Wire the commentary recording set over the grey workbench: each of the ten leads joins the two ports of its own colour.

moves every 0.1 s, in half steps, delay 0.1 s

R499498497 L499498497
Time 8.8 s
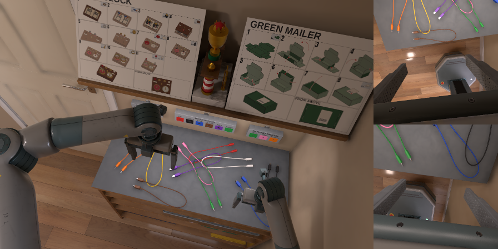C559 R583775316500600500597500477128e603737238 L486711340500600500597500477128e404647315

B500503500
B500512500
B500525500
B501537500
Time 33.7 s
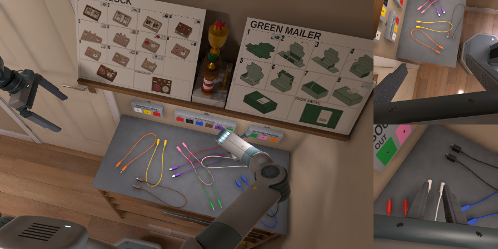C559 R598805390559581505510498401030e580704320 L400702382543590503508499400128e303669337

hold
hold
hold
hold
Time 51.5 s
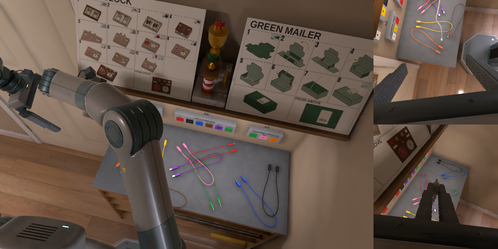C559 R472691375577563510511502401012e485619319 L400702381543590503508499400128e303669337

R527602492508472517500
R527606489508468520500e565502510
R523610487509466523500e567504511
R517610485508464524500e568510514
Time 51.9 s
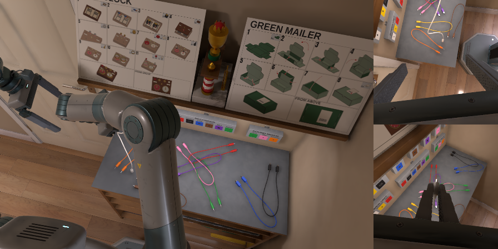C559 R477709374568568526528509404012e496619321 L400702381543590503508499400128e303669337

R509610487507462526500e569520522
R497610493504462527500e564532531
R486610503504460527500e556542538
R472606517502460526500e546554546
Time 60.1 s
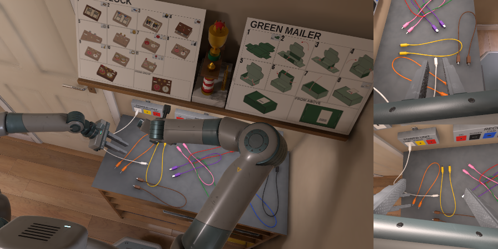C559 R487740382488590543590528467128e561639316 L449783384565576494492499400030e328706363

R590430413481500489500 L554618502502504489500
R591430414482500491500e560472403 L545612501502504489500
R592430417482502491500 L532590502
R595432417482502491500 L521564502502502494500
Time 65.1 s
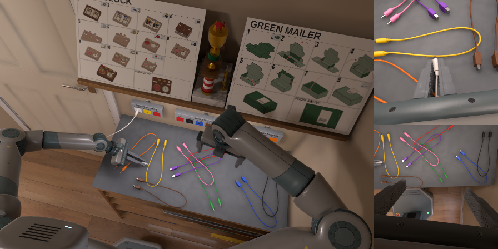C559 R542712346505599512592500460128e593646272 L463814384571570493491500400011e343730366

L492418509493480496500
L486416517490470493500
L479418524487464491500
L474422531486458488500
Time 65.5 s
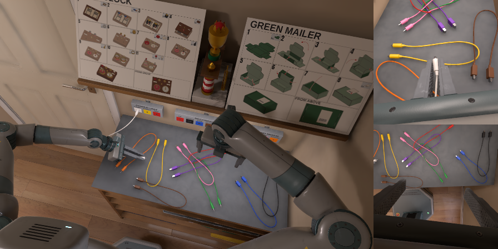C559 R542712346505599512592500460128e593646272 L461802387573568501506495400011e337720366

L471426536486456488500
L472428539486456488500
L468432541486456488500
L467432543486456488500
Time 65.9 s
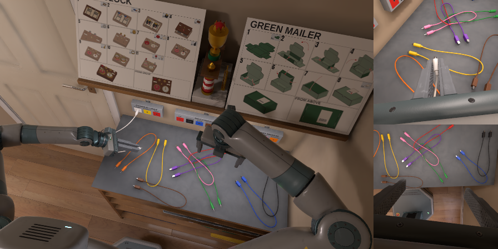C559 R542712346505599512592500460128e593646272 L456789394576564515531485406011e328719361

L465434544486456488500
L466434547486456488500
L465436549486456488500
L465436551486456488500
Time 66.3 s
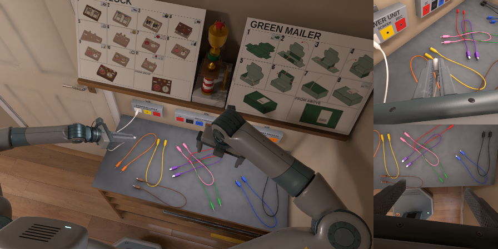C559 R542712346505599512592500460128e593646272 L450778403574561530554475419011e321721356

L465436551486456488500
L464438553486456488500e491500492
L463440555488456489500e495496497
L465442556488458489500
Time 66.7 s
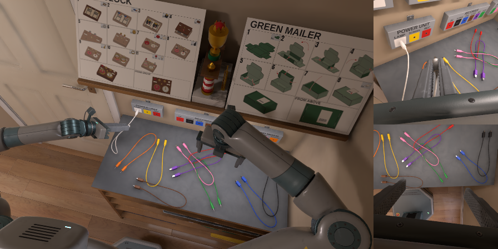C559 R542712346505599512592500460128e593646272 L444768412568559544571464439011e319722353

L468444558488458489500
L470448562486456488500
L474452567486456488500
L481462572487460491500
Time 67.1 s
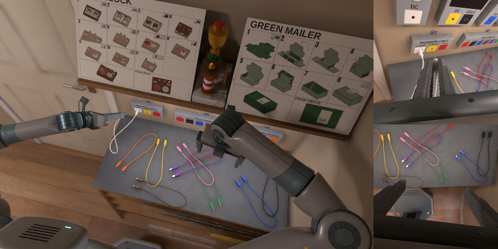C559 R542712346505599512592500460128e593646272 L439759423559559555581455462011e320721355

L489470574490464493500
L498480571493474496500e542496531
L504488565496482495500e537494527
L507492550e532496521
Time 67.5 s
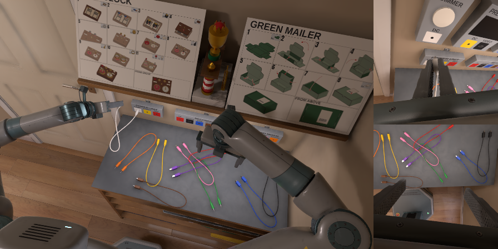C559 R542712346505599512592500460128e593646272 L438755436551560561584450479011e326720359

L507496536
L504496519
hold
hold
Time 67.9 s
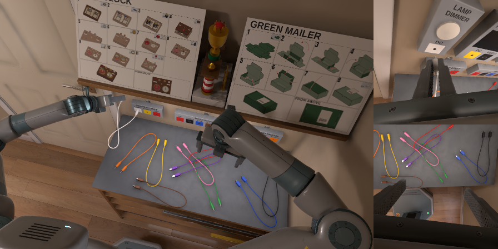C559 R542712346505599512592500460128e593646272 L439755441550560562584450480011e329720361

hold
hold
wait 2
L501498498502498501500
L503498502504498501500
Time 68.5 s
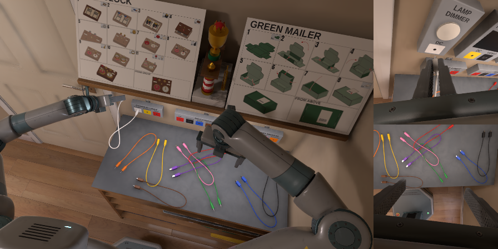C559 R542712346505599512592500460128e593646272 L439755441550560562584450480011e329721361

L504498505
L503498509
L503498514
L503498517
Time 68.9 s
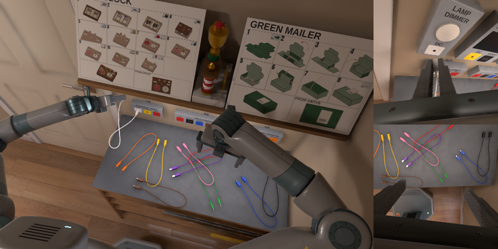C559 R542712346505599512592500460128e593646272 L440755443550559564584450480011e330721362

L503498517
L503496517500498500500
L503496517
L503496517
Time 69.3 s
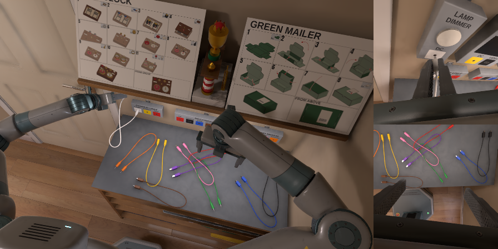C559 R542712346505599512592500460128e593646272 L440755446549559564585450481011e332721363

L502498518503498499500
L503498521
L503498524506498499500
L503498524
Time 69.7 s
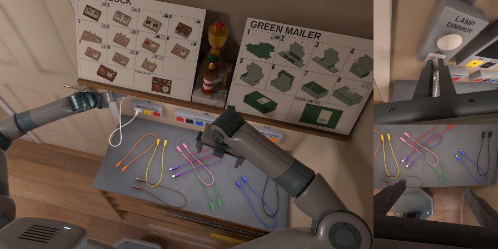C559 R542712345505599512592500460128e593646272 L441755448549559564585450481011e334721364

hold
L502498518
hold
hold
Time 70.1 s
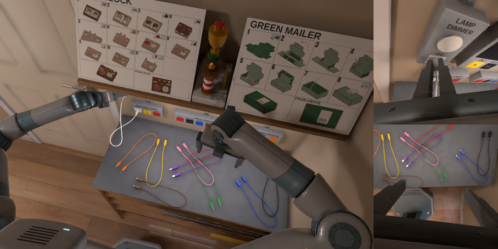C559 R542712345505599512592500460128e593646273 L441755448549559564585451480011e334721364

L501496510503498499500
L498496503
L497496498500498500500
L497496493
L497496493500500500500
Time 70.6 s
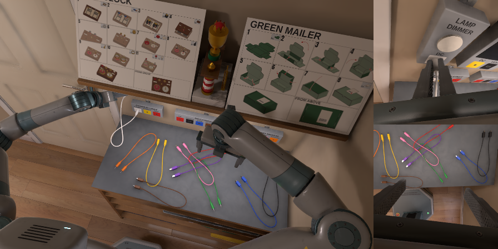C559 R542712346505599512592500460128e593646272 L441755448549559564585451481011e334721364

hold
hold
hold
hold
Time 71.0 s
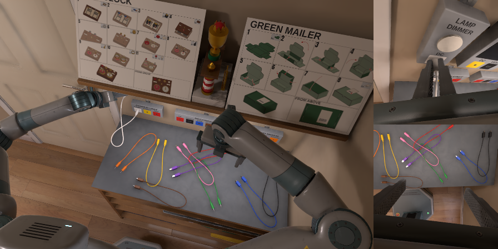C559 R542712346505599512592500460128e593646272 L441755448549559564585451481011e334721364

L497496493500500500519
hold
hold
hold
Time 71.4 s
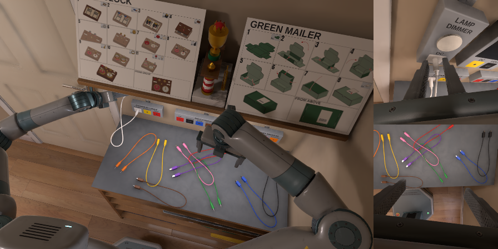C559 R542712346505599512592500460128e593646272 L441754448549559564585451481030e333721363

L498498496
L488486482e486488496
L478472461e470482487
L474468439501500503500e465482484
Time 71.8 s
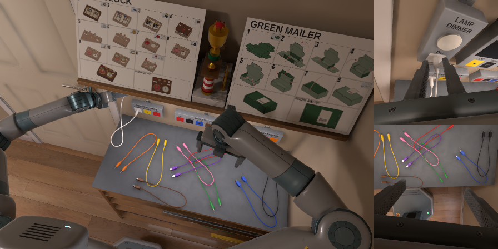C559 R542712346505599512592500460128e593646272 L438752444549559564585451481030e331720362

L482476423498500506500e471488485
L509500415498500513500e502500501
L536526414498500518500e534510518
L567554422497500522500e570524535
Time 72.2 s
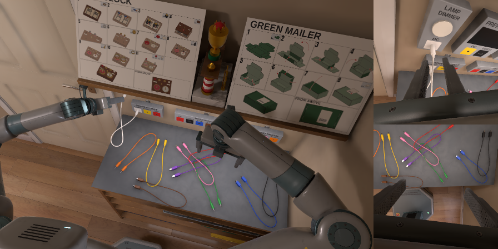C559 R542712346505599512592500460128e593646272 L440753430544564563589457481030e329719361

L584570436497498522500e594530544
L593580447496498524500
L596582454496498524500
L594584460496500524500
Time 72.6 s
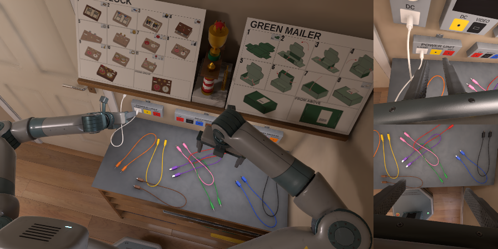C559 R542712346505599512592500460128e593646272 L455765422535570563593468483030e347725369

L595586463497500522500e632536529
L594590467497500522500
L592592470499498523500
L587596474497498522500
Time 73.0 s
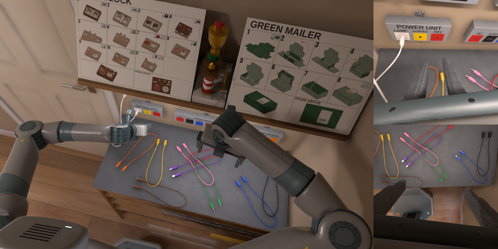C559 R542712346505599512592500460128e593646272 L471781416525575561597481484030e370731373

L583598476497498522500e631540494
L572602479497500522500e622536488
L562598484498500521500
L542582487499500516500
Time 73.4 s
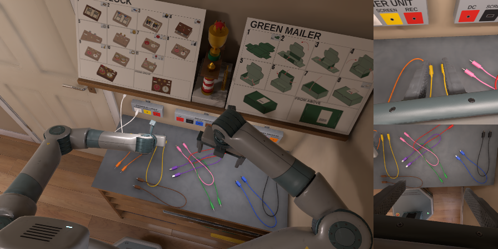C559 R542712346505599512592500460128e593646272 L485799413513579560599495485030e391738371

L524558492499500512500
L511530495
L502512497499500502500
hold
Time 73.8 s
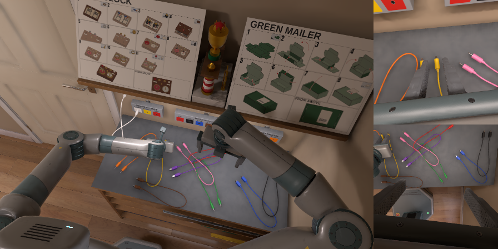C559 R542712346505599512592500460128e593646272 L489807412509580560599500485030e398742369

hold
hold
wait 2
L496496499
hold
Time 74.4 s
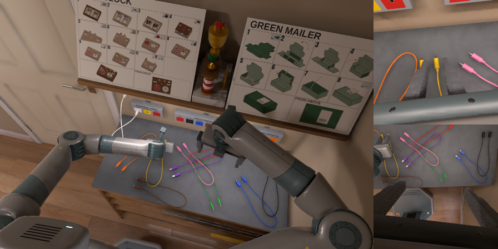C559 R542712346505599512592500460128e593646272 L489807412509580559599500485030e398742369

hold
hold
L501514506
L501530513
L502544516
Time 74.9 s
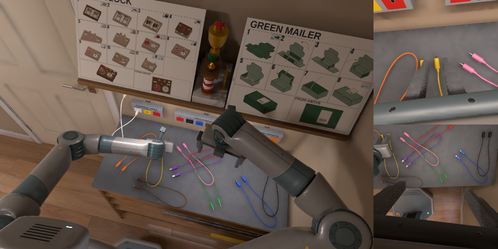C559 R542712346505599512592500460128e593646272 L489808412509580559599500485030e399743368

L502544516e516514491
L501540510
L501536506
L499528502
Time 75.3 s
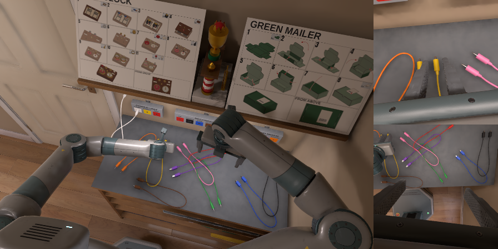C559 R542712346505599512592500460128e593646272 L489817415509580559599500485030e400745367

L499520502
hold
hold
hold
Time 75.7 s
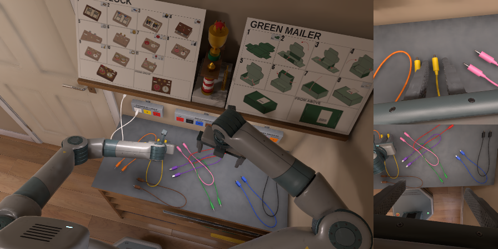C559 R542712346505599512592500460128e593646272 L490819416509580560599500485030e401747366

L497502498500500500470
hold
hold
hold
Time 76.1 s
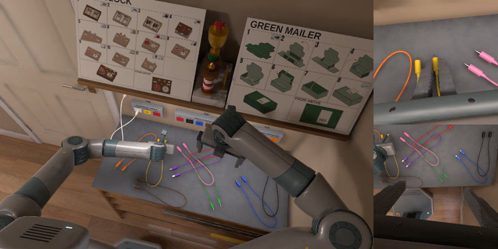C559 R542712346505599512592500460128e593646272 L489819416509580560599500485012e401747366

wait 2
L496474492
L492446483
L487420472e482466519
L482412459e481462521
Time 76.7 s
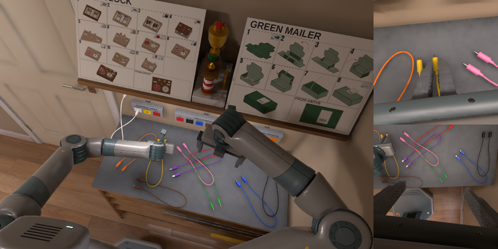C559 R542712346505599512592500460128e593646272 L488811413509580560599500485012e398744368

L476408446e478462522
L473404436e478464519
L470398427e479464517
L467396420e482464517
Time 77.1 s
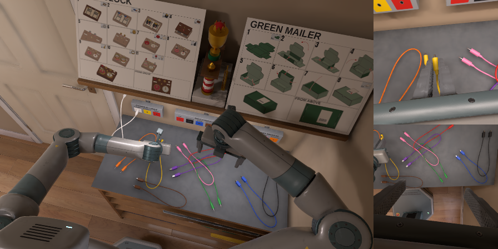C559 R542712346505599512592500460128e593646272 L485796403510580560599500485012e394738371

L464396413e487464515
L463396412499502502500
L464392413502502501500e501442520
L465392416e511408527
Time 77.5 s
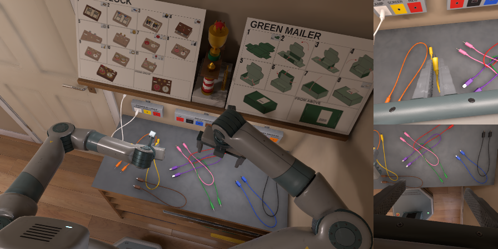C559 R542712346505599512592500460128e593646272 L478776386511579560599500483012e391731374

L467390420504500501500e519368532
L466388424507500500500e523342530
L470384434510502499500e531322518
L474378446516502498500e532310507
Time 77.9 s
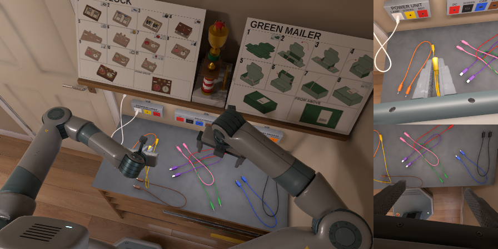C559 R542712346505599512592500460128e593646272 L474759375512576563598500482012e395706379

L480370465521500497500e532300492
L486364481529500496500e532290473
L491360499535500495500e528286454
L497356512538502494500e517286435
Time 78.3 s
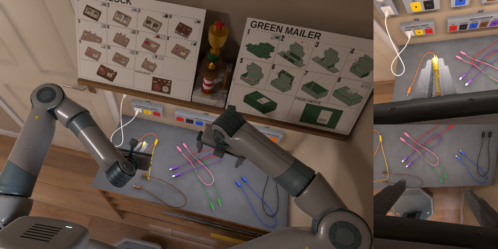C559 R542712346505599512592500460128e593646272 L471733372515562577598500481012e401670375

L500356522539502492500e511294416
L502358526539500492500e502322415
L500362524536500493500e490370428
L501368520531500494500e477412448
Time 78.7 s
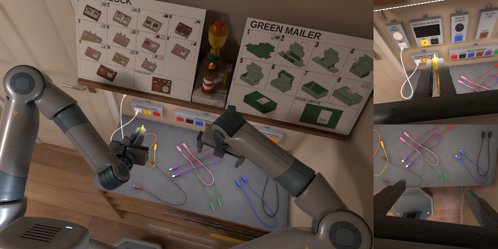C559 R542712346505599512592500460128e593646272 L472711376517545588598500480012e402638361

L501374517525502495500e466434458
L501378513519502496500e461442462
L499384504514502497500e458446462
L498388499511502498500e455452463
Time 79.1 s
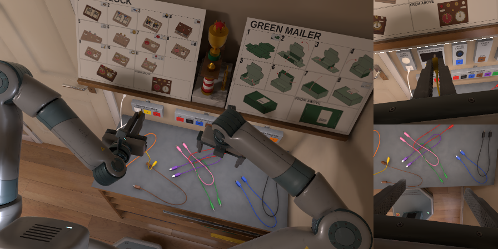C559 R542712346505599512592500460128e593646272 L472690378519534592598500480012e395627354

L497392491e455454463
L496396488e455458463
L497402483e460462463
L497412479501502498500e466468465
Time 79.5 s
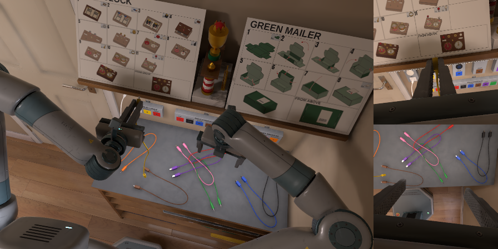C559 R542712346505599512592500460128e593646272 L472672377520531593598500479012e388619347

L499434480
L501456484
L501476491
L502486494
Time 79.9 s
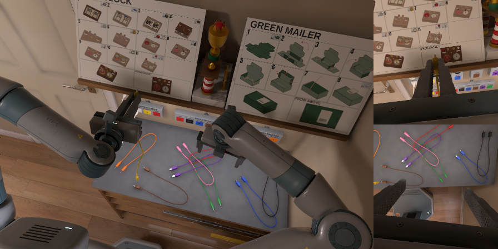C559 R542712346505599512592500460128e593646272 L473663374521531593598500478012e385615343

L501492496
hold
R497498498
hold
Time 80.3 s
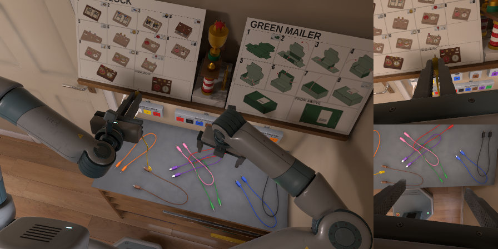C559 R542712346505599512592500460128e593646272 L473662374521530593598500478012e385615342

hold
hold
hold
hold
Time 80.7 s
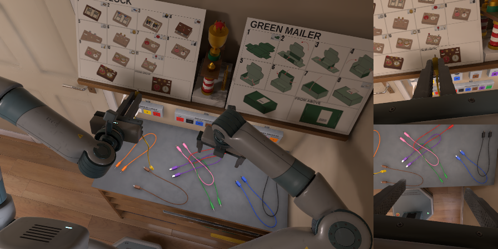C559 R542712346505599512592500460128e593646272 L473662374521530593598500478012e385615342

L495498497
hold
hold
hold
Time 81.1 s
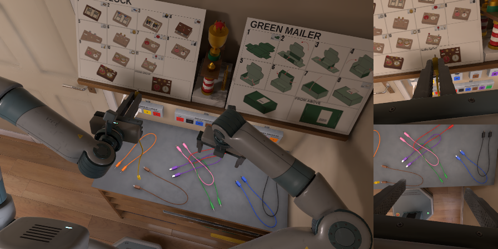C559 R542712346505599512592500460128e593646272 L473662374521530593598500478012e385615342

hold
hold
hold
hold
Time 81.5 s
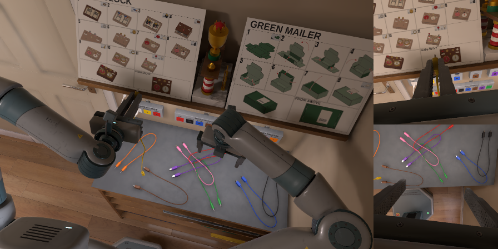C559 R542712346505599512592500460128e593646272 L473662374521530593598500478012e385615342

hold
hold
hold
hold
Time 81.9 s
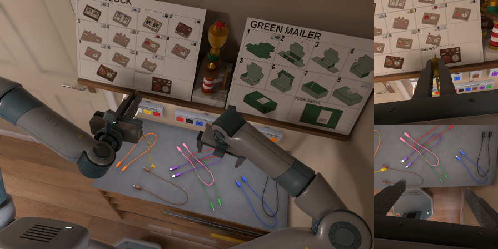C559 R542712346505599512592500460128e593646272 L473662374521530593598500478012e385615342

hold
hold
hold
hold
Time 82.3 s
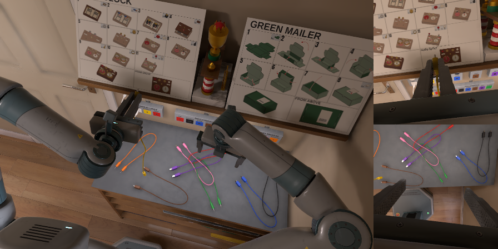C559 R542712346505599512592500460128e593646272 L473662374521530593598500478012e385615342

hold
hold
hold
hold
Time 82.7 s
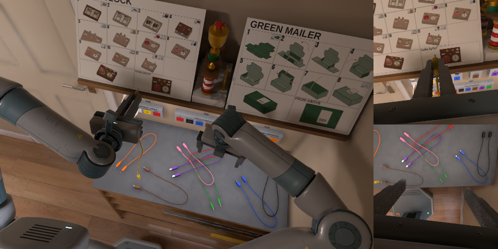C559 R542712346505599512592500460128e593646272 L473662374521530593598500478012e385615342

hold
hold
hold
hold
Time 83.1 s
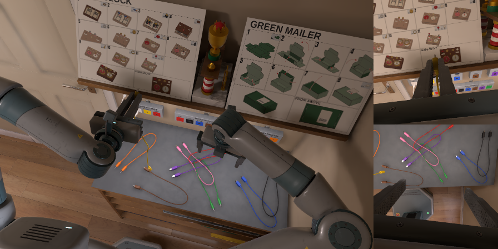C559 R542712346505599512592500460128e593646272 L473662374521530593598500478012e385615342

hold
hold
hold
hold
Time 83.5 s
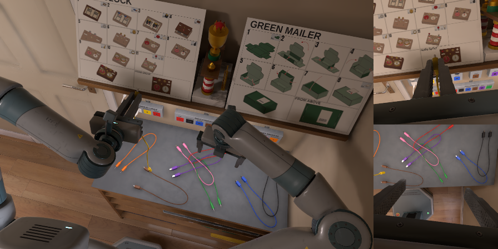C559 R542712346505599512592500460128e593646272 L473662374521530593598500478012e385615342

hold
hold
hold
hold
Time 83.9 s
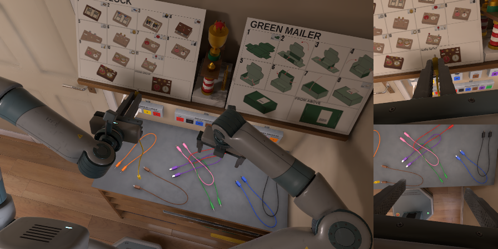C559 R542712346505599512592500460128e593646272 L473662374521530593598500478012e385615342

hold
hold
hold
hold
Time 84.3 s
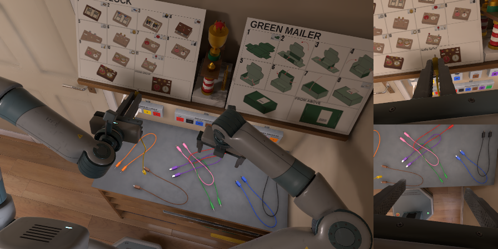C559 R542712346505599512592500460128e593646272 L473662374521530593598500478012e385615342

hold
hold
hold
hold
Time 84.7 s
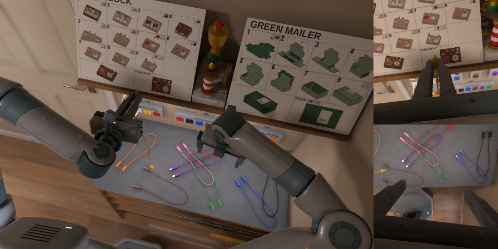C559 R542712346505599512592500460128e593646272 L473662374521530593598500478012e385615342

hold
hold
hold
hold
